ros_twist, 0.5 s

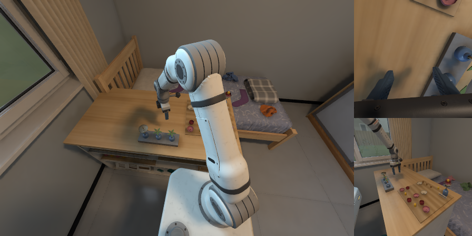R 494 331 135, 0 0 -100, -88 -48 0, 72. Base. Camera -3 164 757, 60 11 -79, 17 -98 0

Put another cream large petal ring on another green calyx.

twist: {linear: {x: 0.170, y: -0.146, z: -0.062}, angular: {x: -0.01, y: 0.00, z: 0.17}}
gripper: {position: 0.072}
cmd_vel: {linear: {x: 0.000, y: 0.000}, angular: {z: 0.000}}
